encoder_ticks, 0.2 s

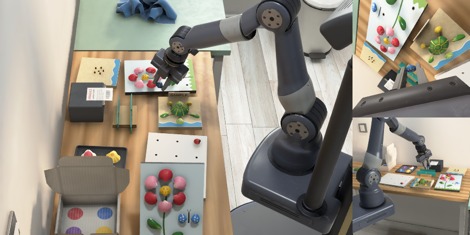R joints -3 27 96 0 37 -84, 539 28 921, 34 2 -94, -94 5 -34, 26. Torso joints 445. Camera -189 1253 2230, 33 -61 -72, -86 -51 4
2009,2352,3140,2044,2474,1097,26,445

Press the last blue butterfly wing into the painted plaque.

2053,2377,3109,2037,2476,959,16,445
